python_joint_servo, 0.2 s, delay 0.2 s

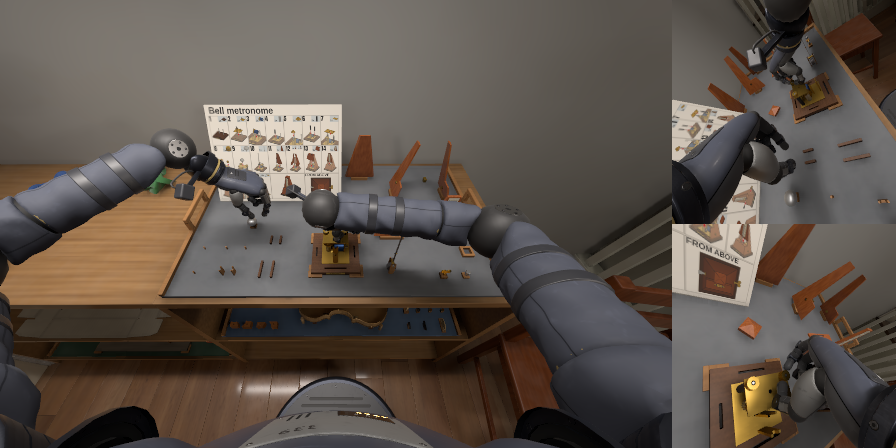R joints 70 13 -86 98 38 -110 116, 520 -26 898, 0 0 -100, 78 -63 0, 9, tips 17 30 106, 18 64 108, 7 44 73, -10 40 62, -22 40 57. L joints 74 56 -75 96 104 -63 -41, 533 203 967, 0 0 -100, -26 96 0, 7, tips 15 -31 124, 15 -63 125, 6 -44 74, -10 -40 66, -21 -39 60. Torso joints 703. Base. Head 0 50. Camera 127 0 1410, 64 0 -77, 0 -100 0
right.servo_j([1.218, 0.223, -1.508, 1.702, 0.658, -1.924, 2.031])
right.gripper.move(0.009)
right.move_thumb(0.017, 0.030, 0.106)
right.move_index(0.018, 0.064, 0.108)
right.move_middle(0.007, 0.044, 0.073)
right.move_ring(-0.010, 0.040, 0.062)
right.move_little(-0.022, 0.040, 0.057)
left.servo_j([1.287, 0.970, -1.307, 1.671, 1.822, -1.101, -0.719])
left.gripper.move(0.007)
left.move_thumb(0.015, -0.031, 0.124)
left.move_index(0.015, -0.063, 0.125)
left.move_middle(0.006, -0.044, 0.074)
left.move_ring(-0.010, -0.040, 0.066)
left.move_little(-0.021, -0.039, 0.060)
torso.move(0.703)
base.move(0.000, 0.000, 0.000)
head.move(0.002, 0.873)

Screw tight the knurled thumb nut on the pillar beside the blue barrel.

right.servo_j([1.247, 0.276, -1.549, 1.762, 0.653, -1.820, 1.931])
right.move_thumb(0.017, 0.029, 0.106)
right.move_index(0.018, 0.063, 0.108)
right.move_middle(0.007, 0.044, 0.074)
right.move_ring(-0.010, 0.040, 0.065)
right.move_little(-0.022, 0.040, 0.058)
left.servo_j([1.286, 0.969, -1.308, 1.672, 1.820, -1.099, -0.717])
left.move_thumb(0.015, -0.032, 0.124)
left.move_index(0.016, -0.063, 0.126)
left.move_little(-0.021, -0.039, 0.059)
torso.move(0.704)
head.move(0.004, 0.872)
